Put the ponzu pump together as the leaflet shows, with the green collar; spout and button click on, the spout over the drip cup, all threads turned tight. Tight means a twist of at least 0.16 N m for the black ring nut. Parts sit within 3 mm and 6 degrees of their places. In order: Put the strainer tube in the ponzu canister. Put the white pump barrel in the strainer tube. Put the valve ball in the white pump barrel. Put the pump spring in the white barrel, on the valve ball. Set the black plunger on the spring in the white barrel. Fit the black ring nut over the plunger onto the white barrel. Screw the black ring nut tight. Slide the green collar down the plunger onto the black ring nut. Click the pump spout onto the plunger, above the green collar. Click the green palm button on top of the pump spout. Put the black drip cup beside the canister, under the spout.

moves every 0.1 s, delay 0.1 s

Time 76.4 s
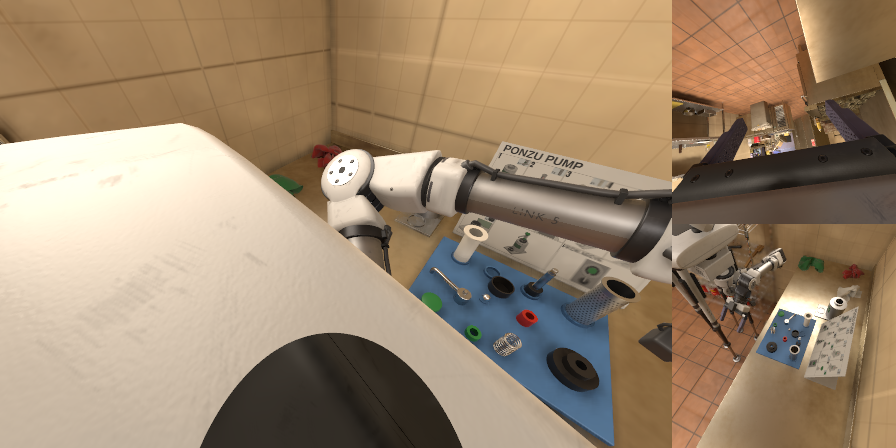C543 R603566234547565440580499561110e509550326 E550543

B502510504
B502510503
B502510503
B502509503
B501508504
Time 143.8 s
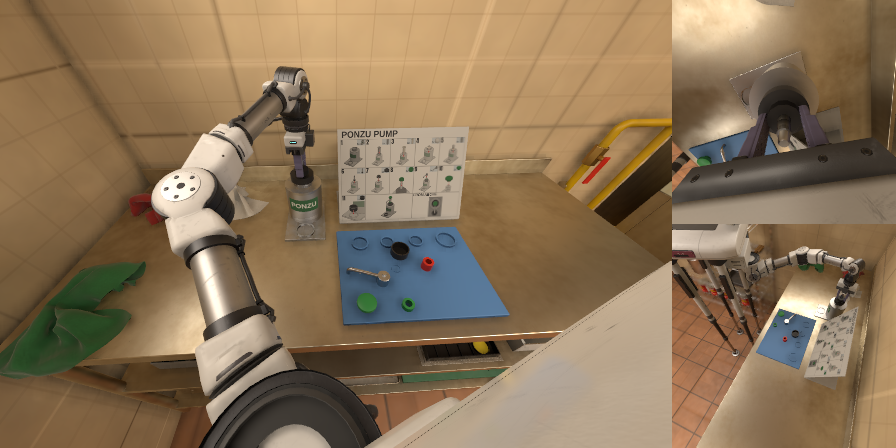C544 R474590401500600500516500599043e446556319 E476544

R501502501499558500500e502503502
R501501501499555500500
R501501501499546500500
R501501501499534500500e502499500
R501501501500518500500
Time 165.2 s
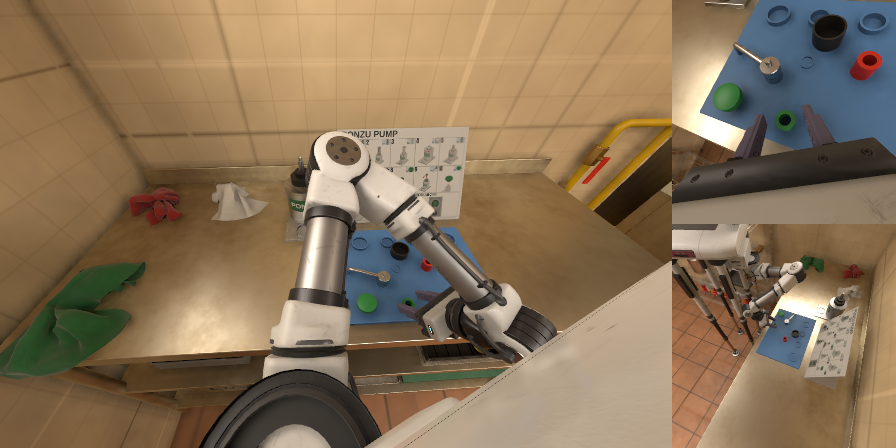C544 R544626314462572558584500554044e501547330 E476544

hold
hold
hold
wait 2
R499500500500500500481
hold
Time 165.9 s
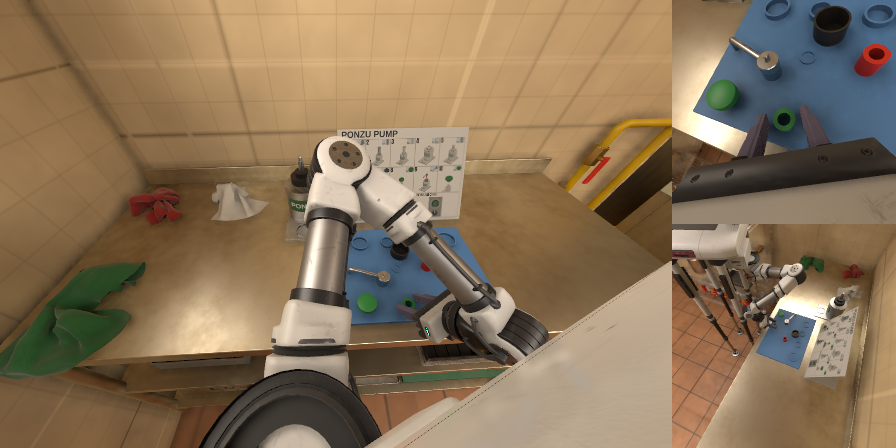C544 R544628315462572558584500554044e501548330 E476544

hold
hold
hold
hold
R500493501500500500495
R501481501
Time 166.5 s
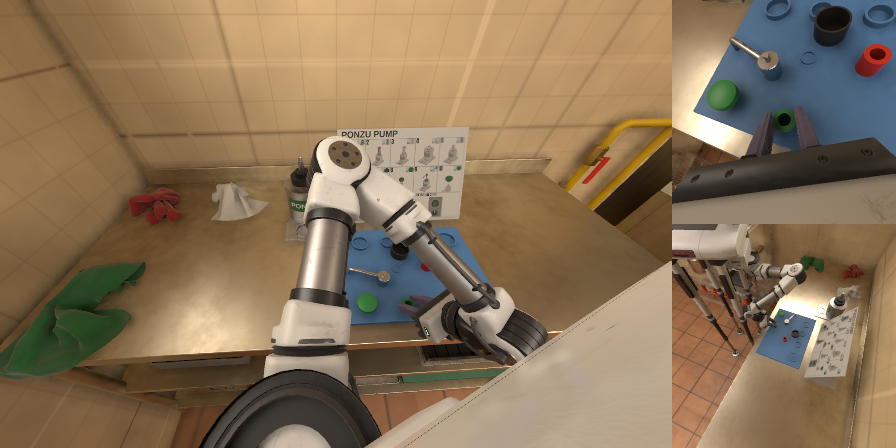C544 R544628315462572558584500554029e501548330 E476544

R494473508500501500500
R483471521499504500500e457476489
R474472532500506500500e441475485
R470473538500506500500e435483482
R469475540500506500500e430502484
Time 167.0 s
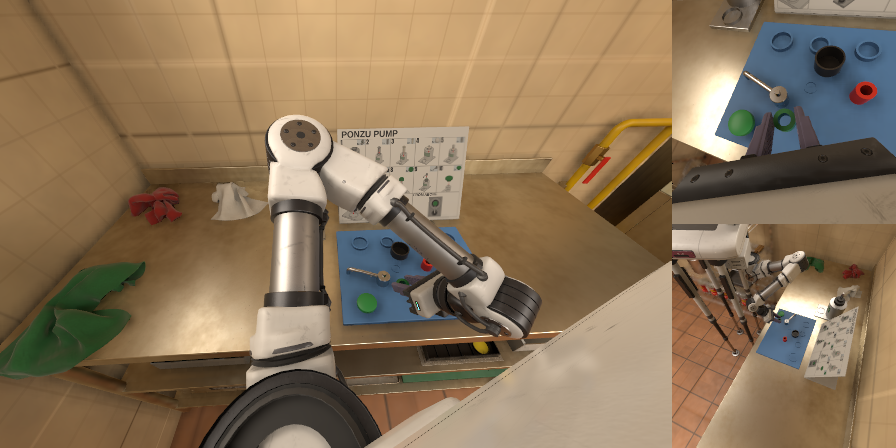C544 R538615323465572560587500550029e483538326 E476544

R468476540501506500500e433508481
R468476541501505500500e440502474
R469475540501506500500e445507473
R469476540501506500500e449519476
R468477541500506500500e456516474
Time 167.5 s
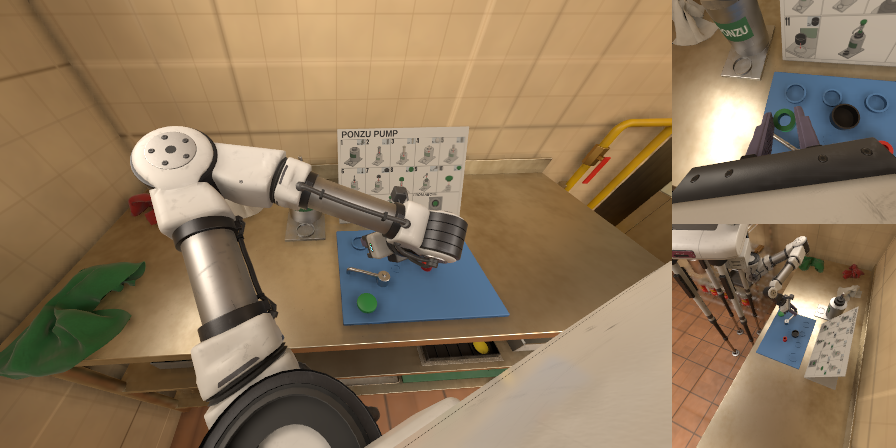C544 R520601345472572563592500540029e448540314 E476544

R468476541500506501500
R469475539501506501500
R469476539501506500500
R468476540500506500500
R468476540500506500500
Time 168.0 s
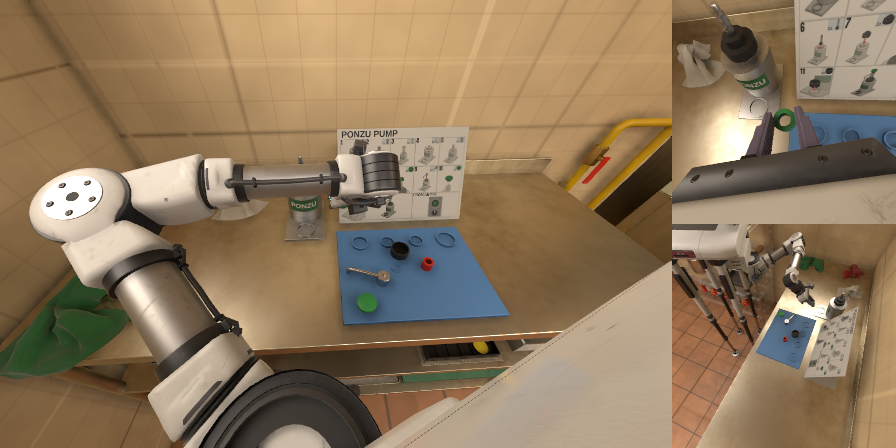C544 R503588367479572566595501530029e429546300 E476544

R469475540501506500500e488504487
R468476540501506500500e492504491
R468476540501506500500e495504495
R469478540501506500500e498504499
R470480539500506500500
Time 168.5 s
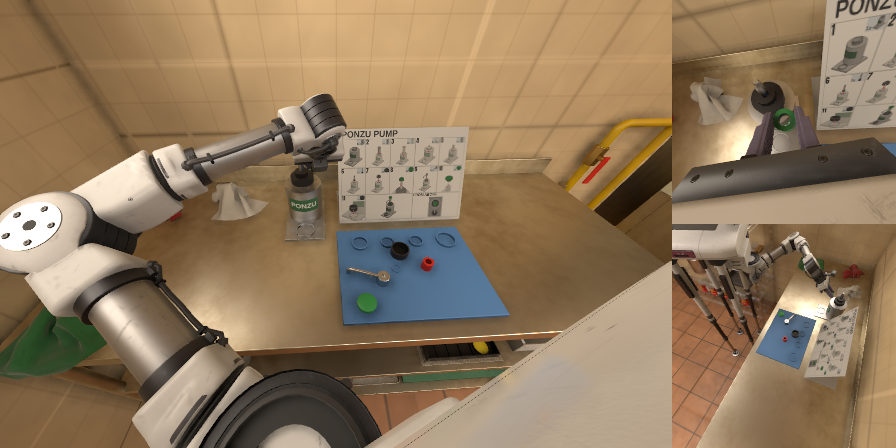C544 R485574389486572568598500519029e423549294 E476544

R476491531500505500500
R486509517
R495516507
R499509502
hold
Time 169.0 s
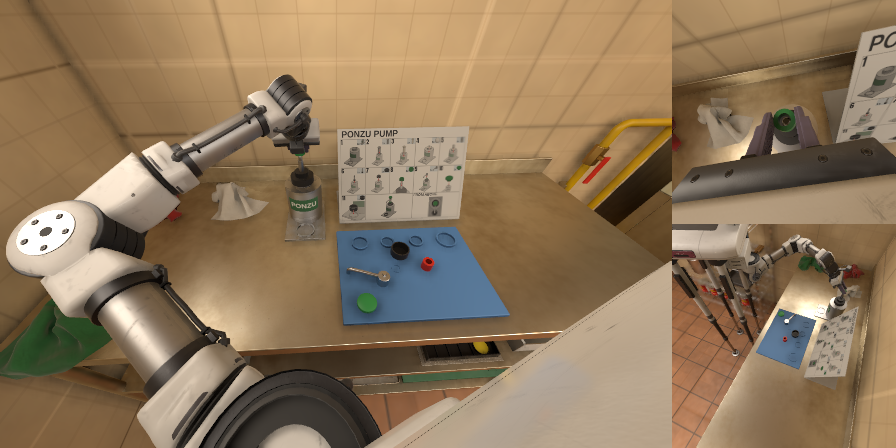C544 R474572402491572569599500512029e423553295 E476544

hold
hold
R500503500
R500506500
R500509500
R500509500
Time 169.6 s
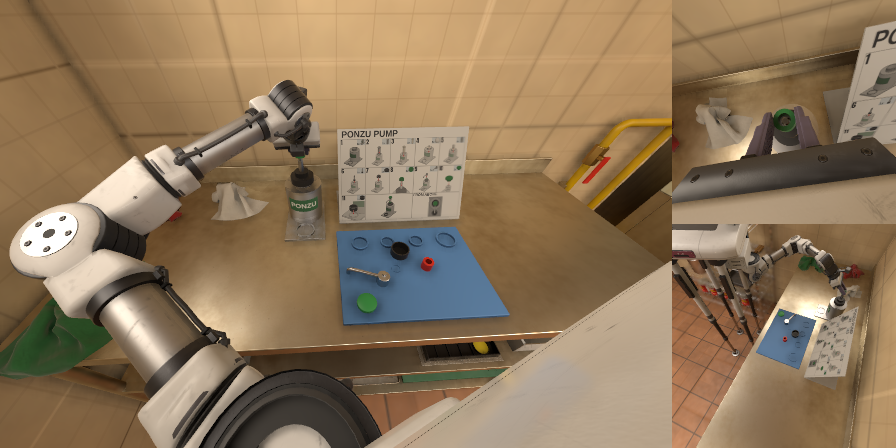C544 R474575402491572569599500513029e422554295 E476544

R500506500
R500504500
R500505500
R500505500
R500506500500500500500
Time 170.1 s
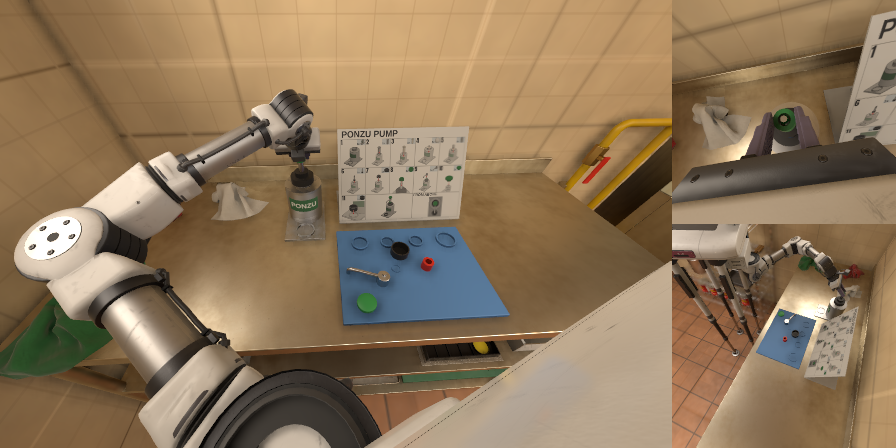C544 R474578402491572569599501513029e422556295 E476544

hold
hold
hold
R500500501
R500497501e502494500
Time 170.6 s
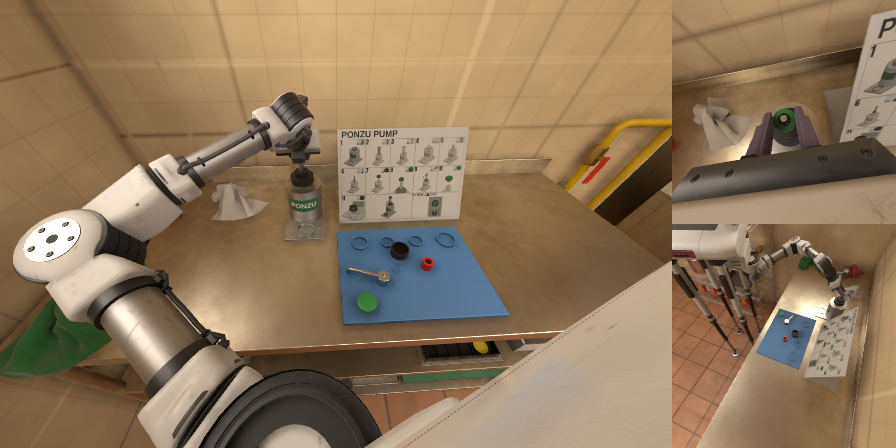C544 R474578402491571570599501513029e421556295 E476544

R500496501
hold
hold
hold
R500501500
R500502500
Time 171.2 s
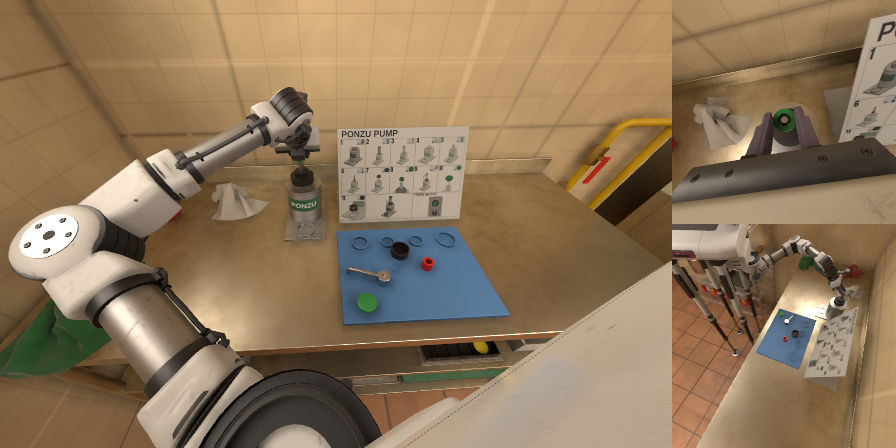C544 R474577402491572569599500513029e422554295 E476544

R500503501
R500503501
R500504500
R500505499
hold
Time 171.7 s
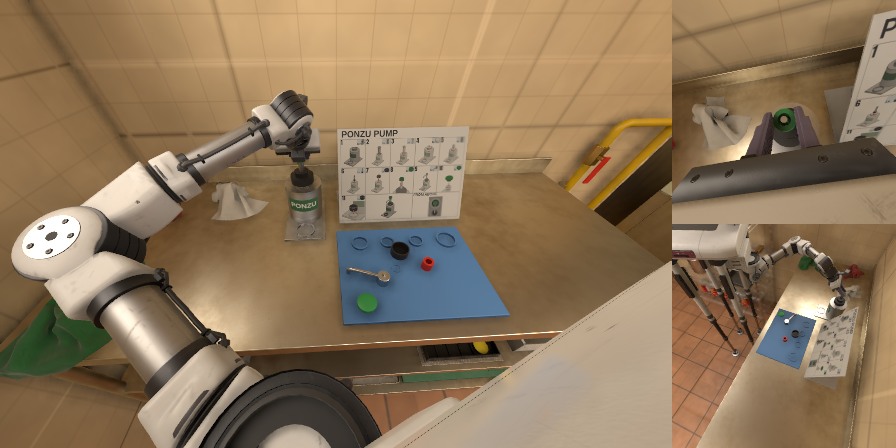C544 R474578403491572569599501513029e422555295 E476544

hold
hold
R500509500
R500518500
R500518500
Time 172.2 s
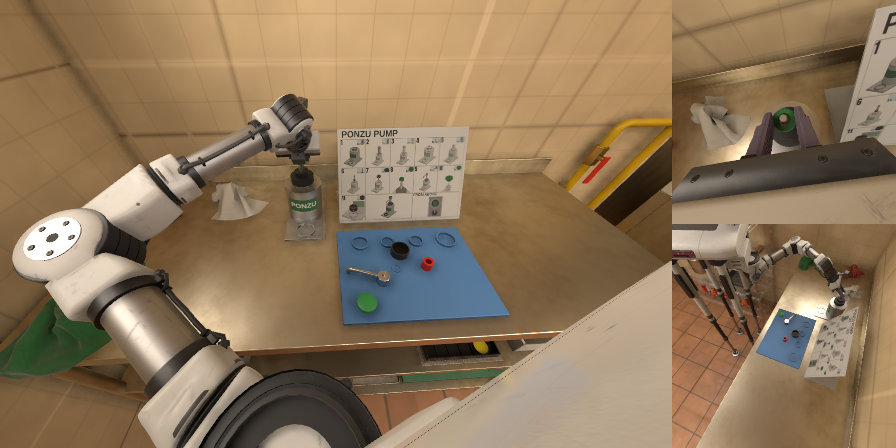C544 R474580403491572569599501513029e421556295 E476544

R500512500
R500506500
R500503500
hold
hold
R500501500499500499512
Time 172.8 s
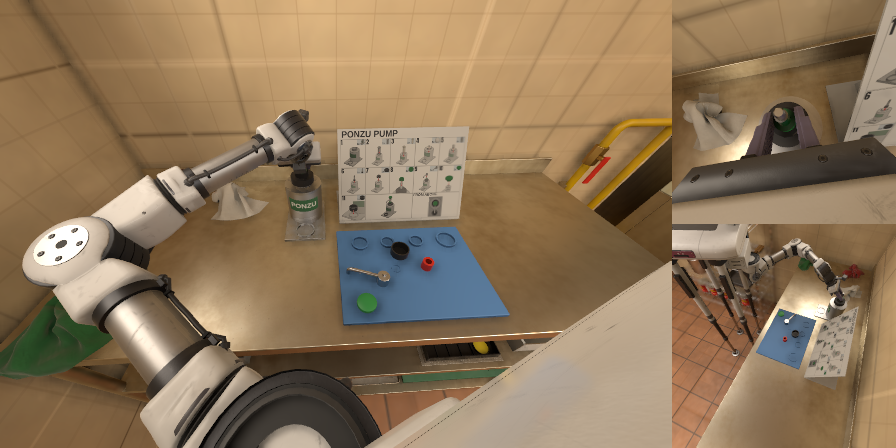C544 R474586403491571569599501513029e421560295 E476544

hold
R500501500500500500500
hold
hold
hold
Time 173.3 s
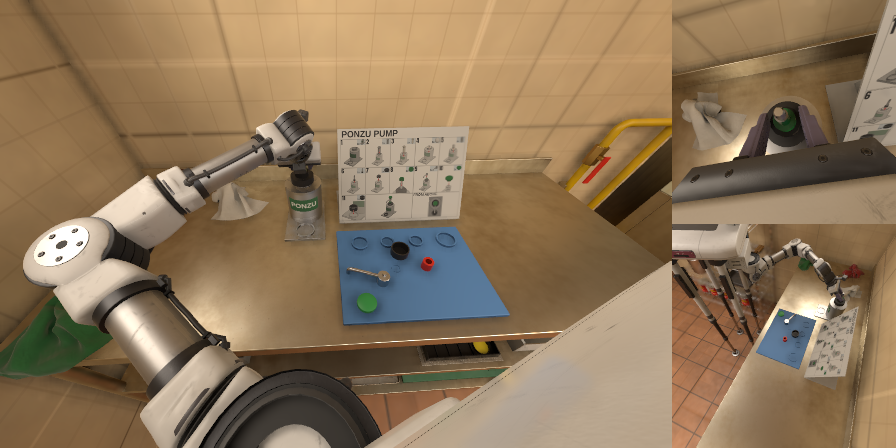C544 R474586403491572569599500513041e420560295 E476544

R501495496499500500500
R503488488497501500500
R512492477494502500500
R525506466490504500500e501491498
R533517460487505501500e504491502
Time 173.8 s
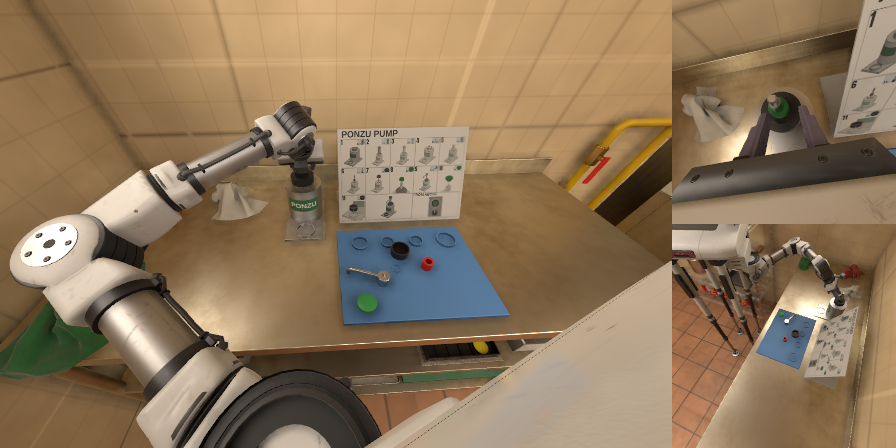C544 R478584395493576564599501510041e420557294 E476544

R536521458486505501500e506494506
R537521456486504500500e506497508
R537521456486504500500e508498511
R536521456486505500500e511498513
R536521456486505500500e512500515
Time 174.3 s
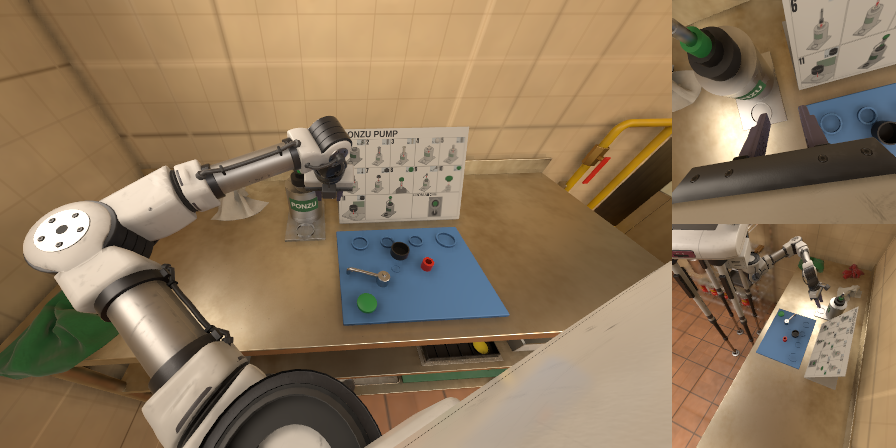C544 R498595372497590544600503501041e423555297 E476544

R536520456486505500500e514501517
R537520456485505500500e516502519
R536520456485505500500e518502520
R536519456486505500500
R536519456486505500500
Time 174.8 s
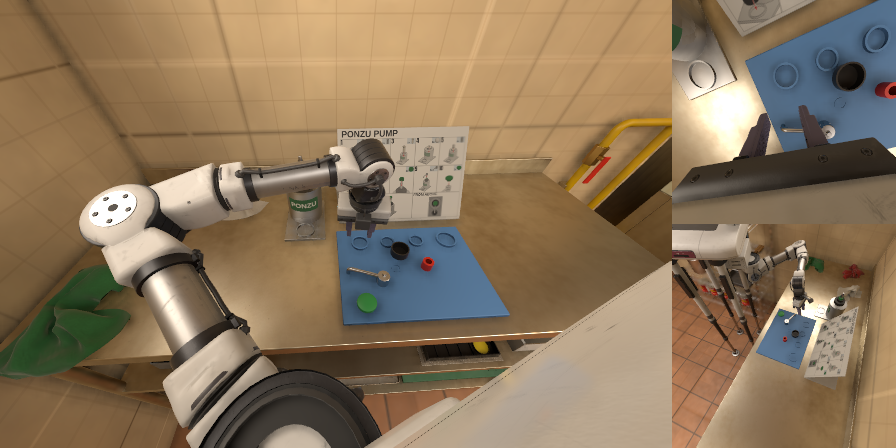C544 R518606348500598519600502491041e431555306 E476544

R535519458486505500500e524508523
R528518466489504500500
R517518479494502500500
R507515490497501500500
R502507497
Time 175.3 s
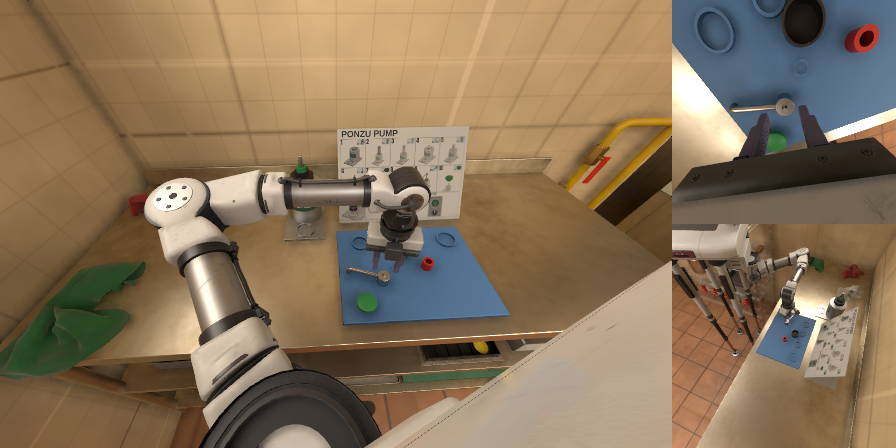C544 R532616330500600501599500484041e442559317 E476544

hold
hold
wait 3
R499500500
hold
hold
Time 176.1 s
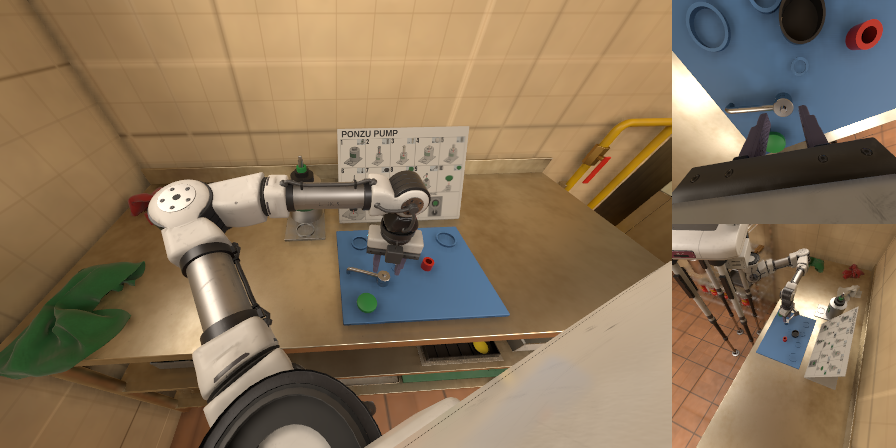C544 R532617330500600500599500484041e442560317 E476544

hold
R500506501500500500485
R499512501
R499514500
R499512500e498503500
R500506500
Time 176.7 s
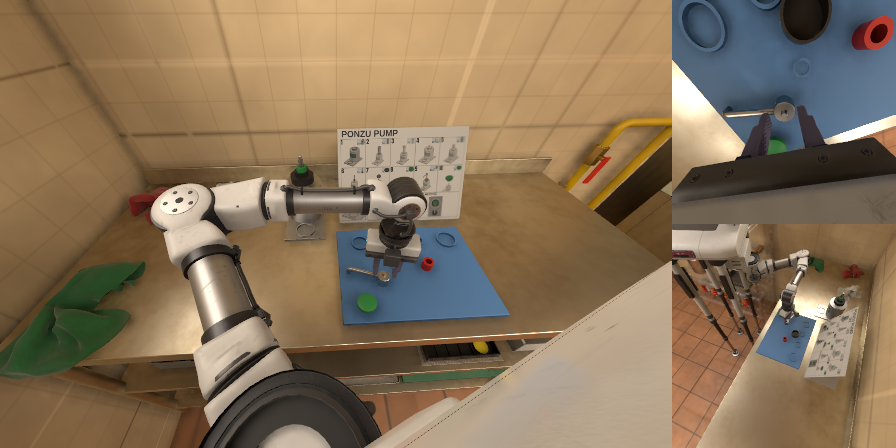C544 R531621330500600500599500484030e442562318 E476544

R500502500
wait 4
R500501500500500500474
hold
hold
hold
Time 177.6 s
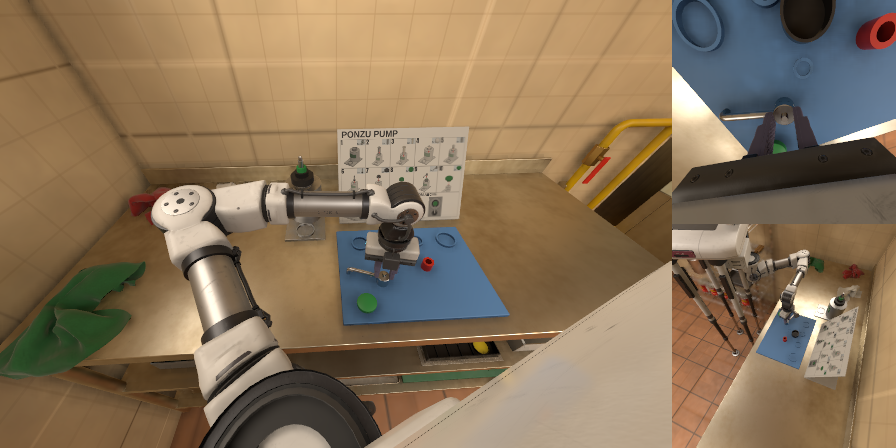C544 R531623330500600500599500484024e442563318 E476544

hold
hold
R500494500
R500482501
R494472508
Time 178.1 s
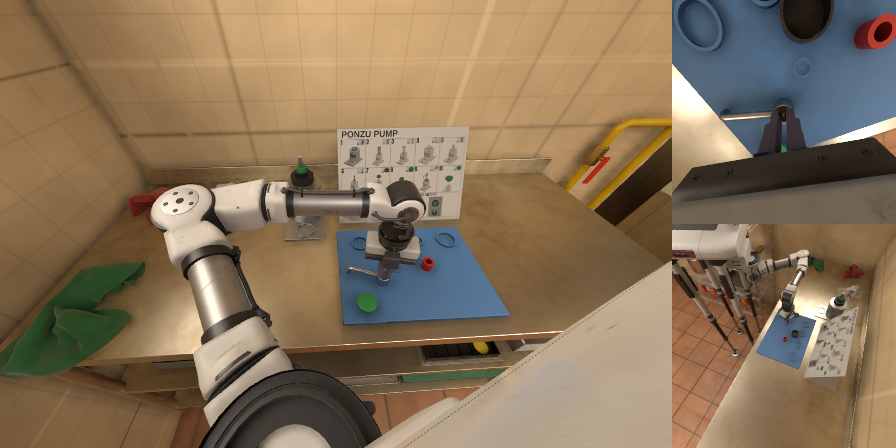C544 R531621330500600500599500484009e442562318 E476544

R484467520e489487489
R475467530e486488486
R471469536e487491487
R470471538500496500500e490492489
R470472538500488500500e493491491
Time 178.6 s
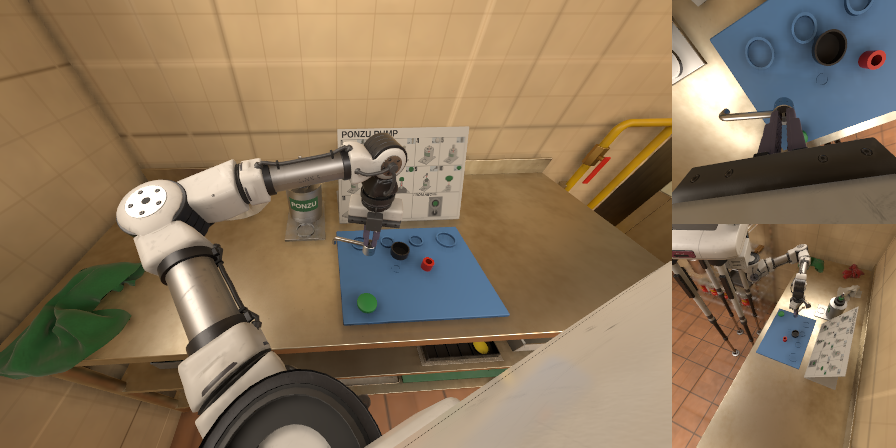C544 R522605342500600500599500484009e437557312 E476544

R470472538500478500500e497486492
R470472537500468501500e500481492
R470471537501461501500e503480494
R470471537501459501500e505480496
R470472538500459501500e509480498
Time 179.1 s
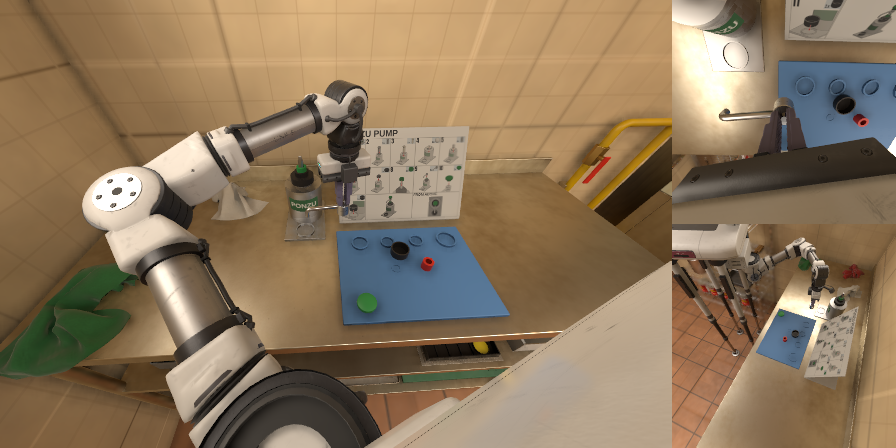C544 R503588365500600500592500538009e435549308 E476544

R470472538500459501500e512481500
R470472537501460501500e515483503
R470472537501460501500e518485506
R471472538501459501500e523487510
R471471538501459501500e528488514
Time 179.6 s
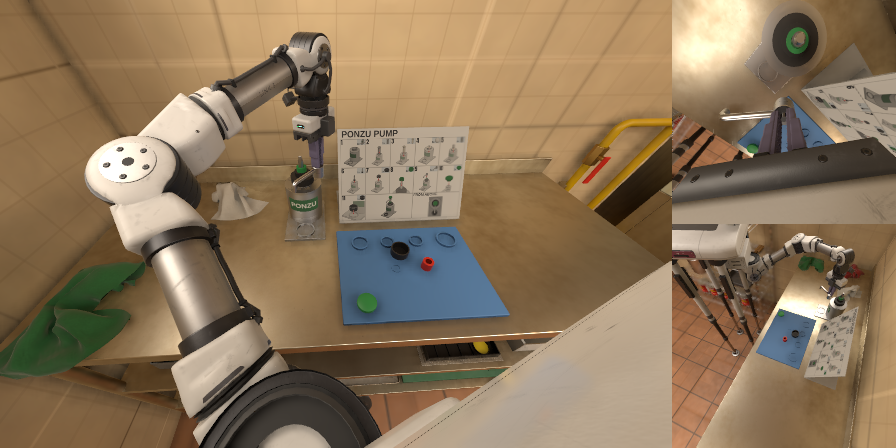C544 R487572385500600500539500592009e443539309 E476544

R473475535500461501500e532493516
R477482529500464501500e532496515
R483496522501474501500
R490511514501488501500
R495516507
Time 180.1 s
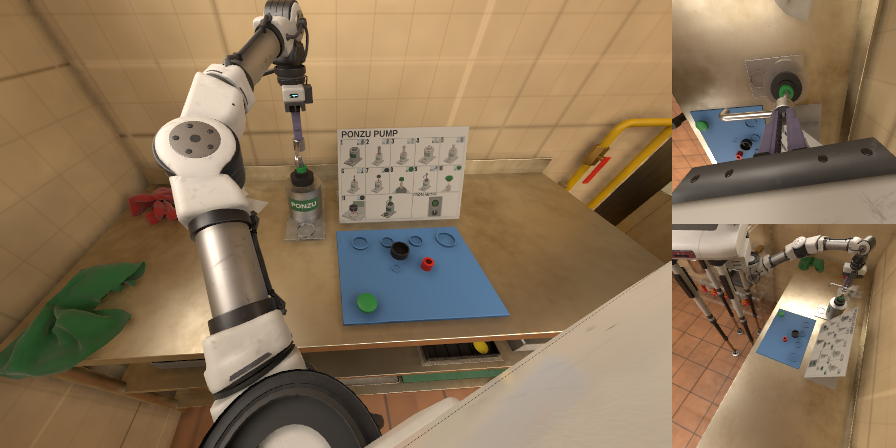C544 R475564400500600500479500598009e458536317 E476544

R498509502500500500500
hold
hold
R501500500
hold
hold
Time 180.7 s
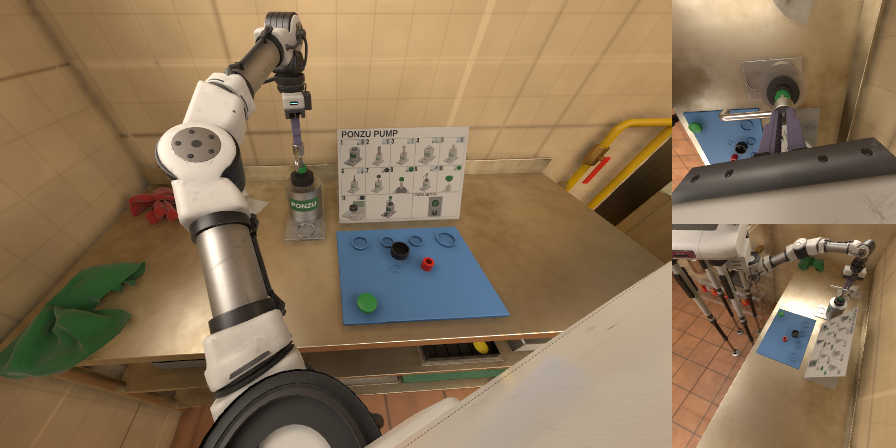C544 R474567401500600500478500598009e457538318 E476544

R501500500
hold
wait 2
R500503499
R501506498500501500500
R500507498
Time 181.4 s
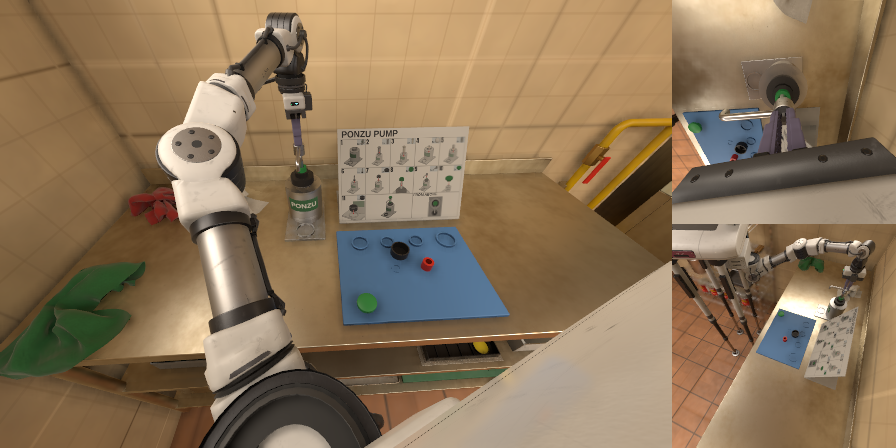C544 R474568401500600500478500598009e456539318 E476544

R500507499
R500508500
R500508500
hold
hold
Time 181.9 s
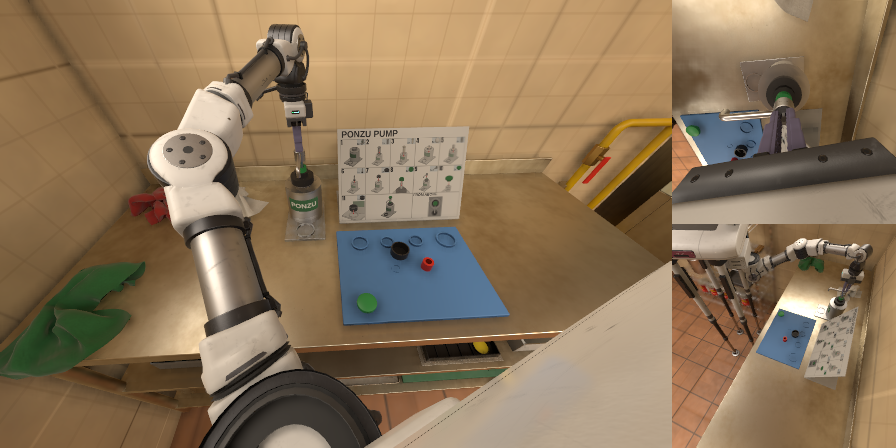C544 R474572401500600500479500598009e454540317 E476544

hold
R500505501
R500509501
R500513502
R500517502
R500521503
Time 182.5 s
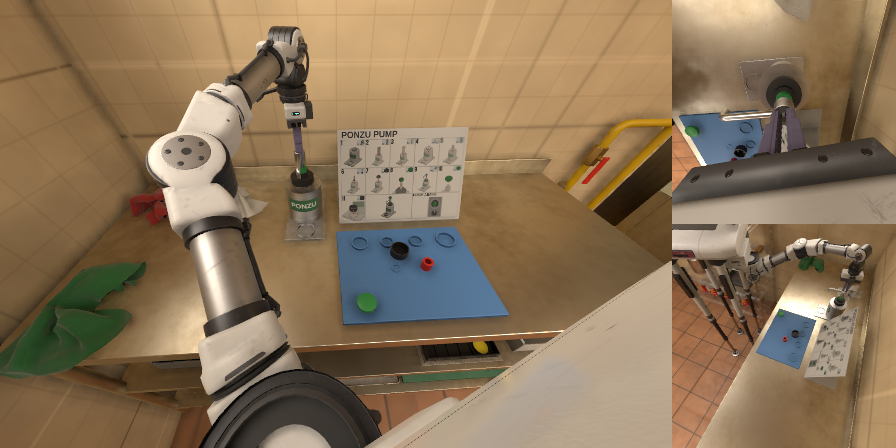C544 R474572401500600501479499598009e453541318 E476544

R499524503
R499524504e496506501
R499522504
R499516503
R499508502
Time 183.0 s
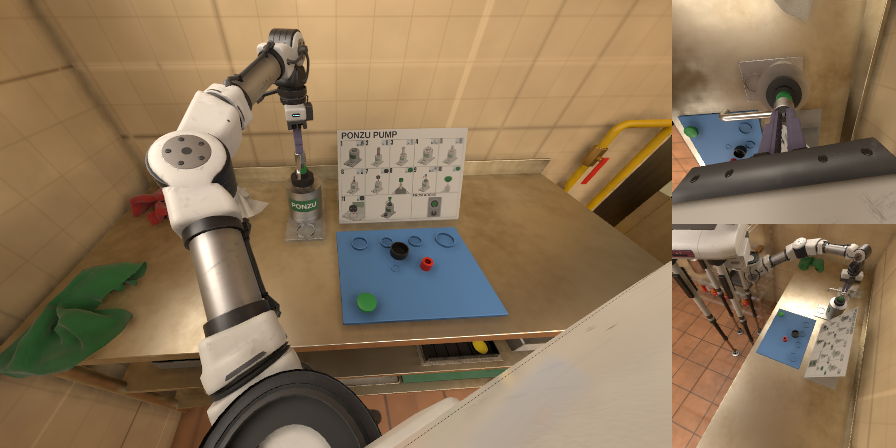C544 R474573402500600502479498598009e453541318 E476544

R499502501
R500497500
R500494500
R500493500
hold
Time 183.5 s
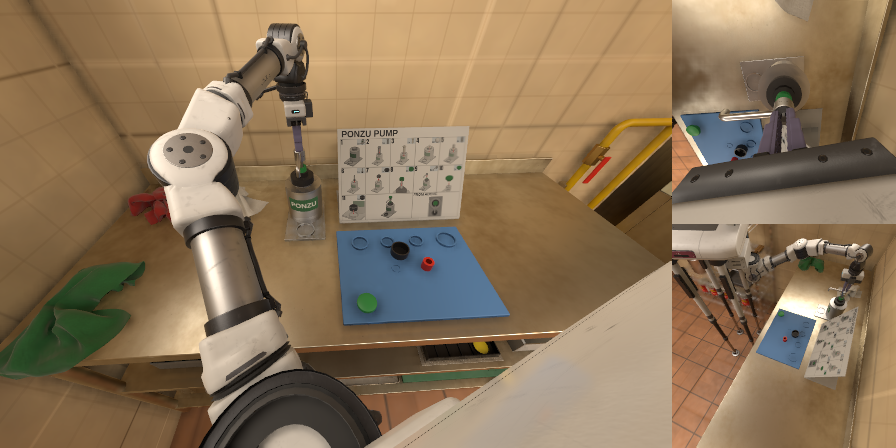C544 R474571401500600500479500598009e454540317 E476544

hold
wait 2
R500503500499500500500
R500507501
R500506501499500500500
hold
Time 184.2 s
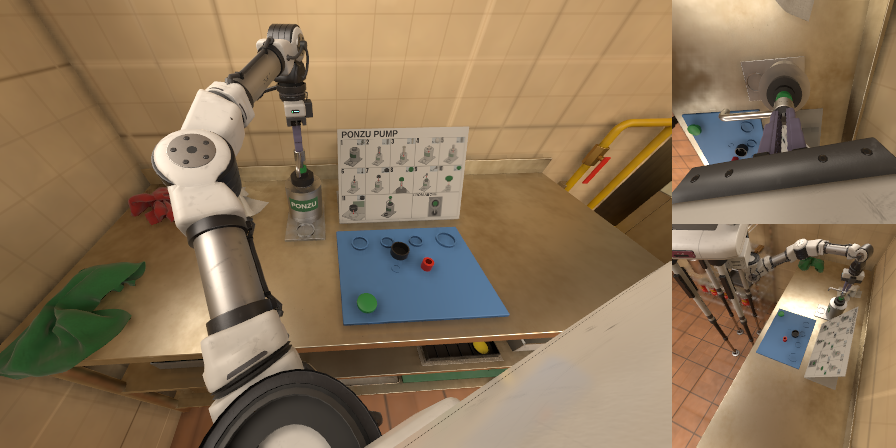C544 R474572401500600499479501598009e455541318 E476544

R500502500
hold
R500502500499500500540
R500502500499500500540
R500502500500500500540
R500502500500500500540
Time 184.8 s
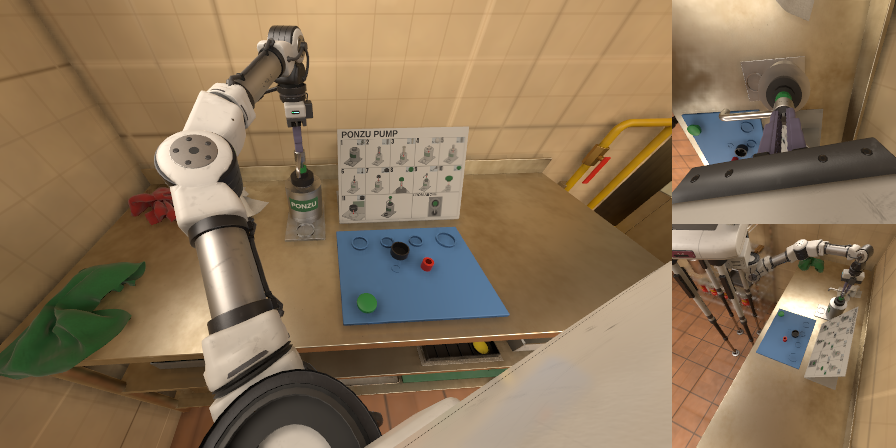C544 R474572401500600499479501598009e455541318 E476544

R500502500499500500540
R500502500499500500540
R500502501500500500526
hold
hold
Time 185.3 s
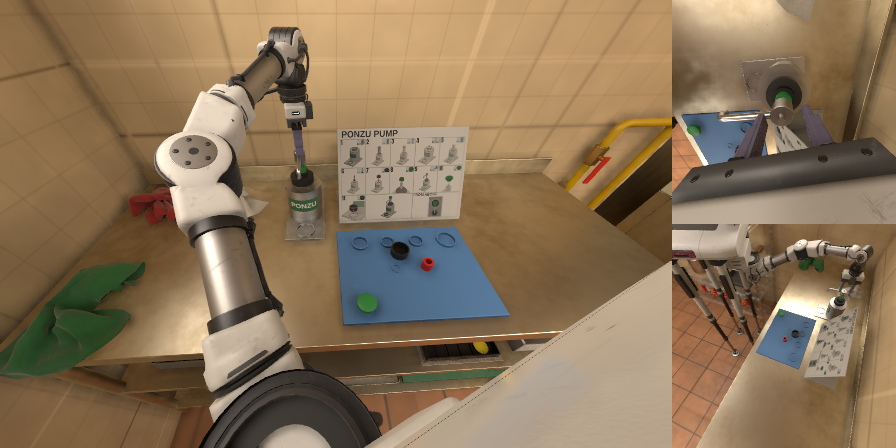C544 R474573401500600499479501598049e455541318 E476544

hold
hold
hold
R500498499500501500500
R501490498500505500500
R505483494500511500500
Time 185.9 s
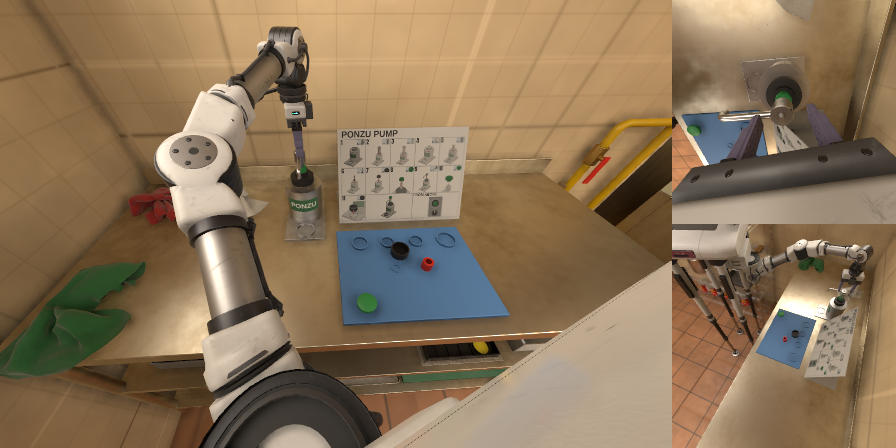C544 R474573401500600499480501598062e455541318 E476544

R516491479500520499500e487489487
R526505464500528500500e471492478
R528515460503529501500e466497476
R526519465506527503500e469502478
R520520474509525505500e472512485
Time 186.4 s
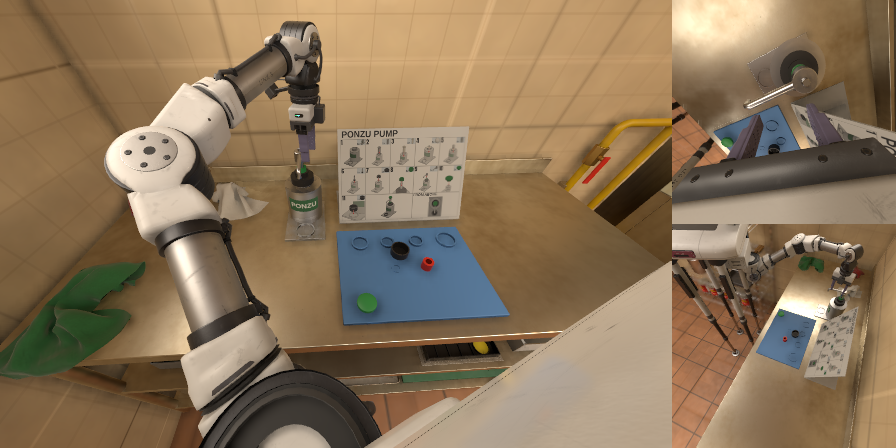C544 R484571389499600501519499598062e446537310 E476544

R515519481512523507500e476513487
R513521484514522509500e479511487
R514523483514522511500e482517492
R515525482513522512500e485518495
R515525483512521513500e490508494
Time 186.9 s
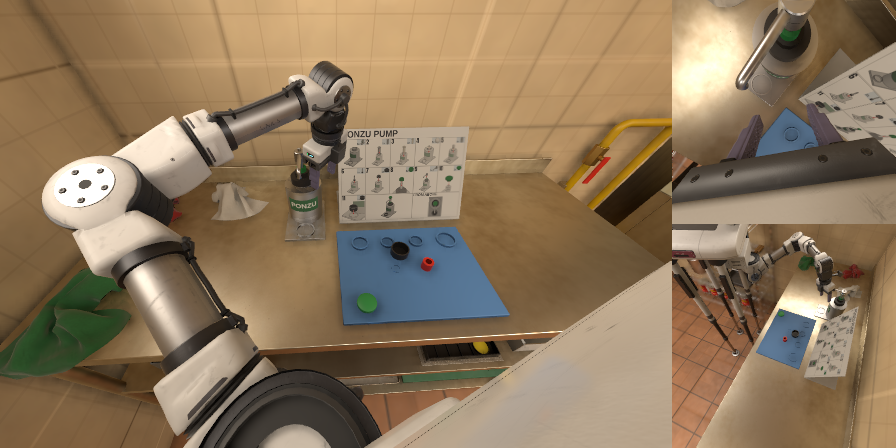C544 R493583377488596526560486579062e433544303 E476544

R514524482512520515500
R514524481512520516500e498506500
R515524482511519517500e500513507
R515525482511517517500
R516525481513510514500
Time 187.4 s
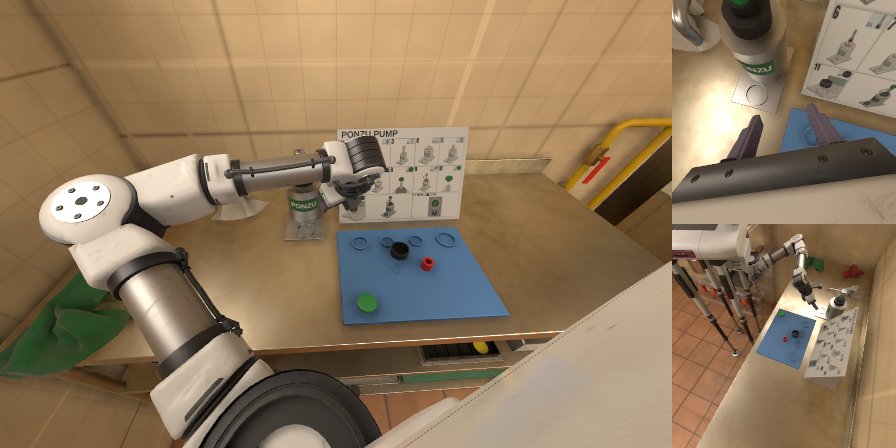C544 R501596367478581554588494547062e430549302 E476544

R516525479515503509500
R514521482512500505500
R510516487507500503500
R505509493503500501500
hold
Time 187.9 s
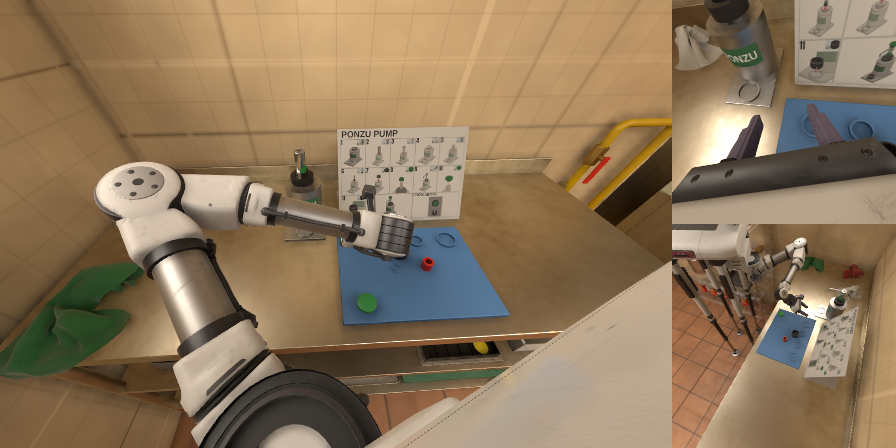C544 R508608358470563572592500538062e438548310 E476544

R500501500500500500500
R500500500
B499500500
B492501500
B479504500
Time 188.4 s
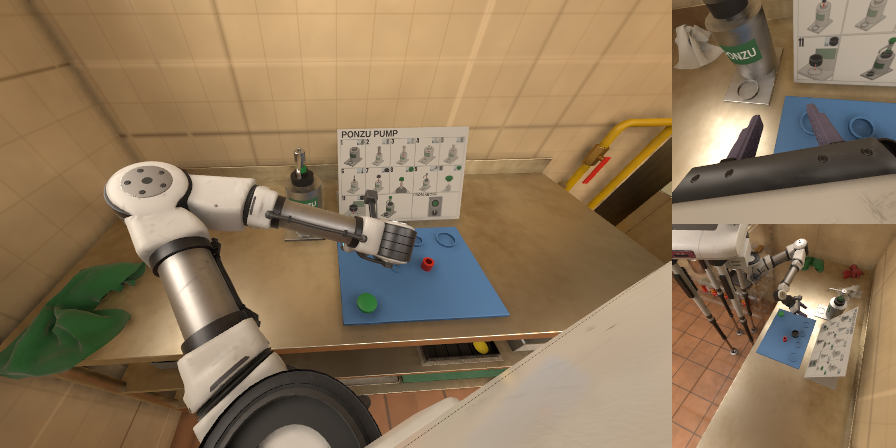C544 R509609357471562573593500538062e439549311 E476544

B465507500
B453509500
B446510500
B443511500
B444510500
